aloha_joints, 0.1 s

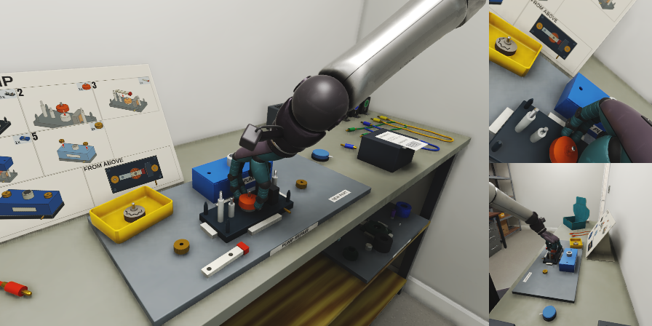R joints 19 94 54 103 30 -55 -78, 501 221 56, 0 0 -100, 97 25 0, 34, tips 15 21 124, 24 70 126, 6 71 126, -10 40 65, -21 39 58. Torso joints 887. Camera 72 455 369, 80 -41 -45, -43 -90 5
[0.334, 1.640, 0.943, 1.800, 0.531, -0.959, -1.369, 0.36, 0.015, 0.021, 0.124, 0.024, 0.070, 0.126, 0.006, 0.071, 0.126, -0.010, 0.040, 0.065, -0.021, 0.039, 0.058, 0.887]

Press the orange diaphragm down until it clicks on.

[0.335, 1.638, 0.944, 1.802, 0.533, -0.959, -1.370, 0.20, 0.015, 0.024, 0.124, 0.024, 0.066, 0.125, 0.006, 0.070, 0.125, -0.010, 0.040, 0.065, -0.021, 0.039, 0.058, 0.887]
